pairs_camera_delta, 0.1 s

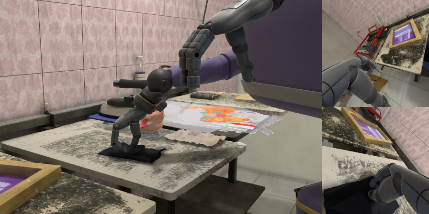R -90 115 914, 4 98 19, -99 6 -11, 5, tips 17 29 106, 26 49 106, 7 49 106. L 86 -45 494, 0 98 19, 90 -8 43, 83, tips 17 11 104, 26 -92 107, 7 -92 107. Camera 299, 0 -98 -19

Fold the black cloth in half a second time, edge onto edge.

R: position x=+4 y=+6 z=+1 rotation rx=+0.0 ry=+0.1 rz=-0.5 grip=+52 thumb thumb_x=+0 thumb_y=-29 thumb_z=-2 index index_x=+0 index_y=+35 index_z=+0 middle middle_x=+0 middle_y=+33 middle_z=+0 | L: position x=+0 y=+0 z=+0
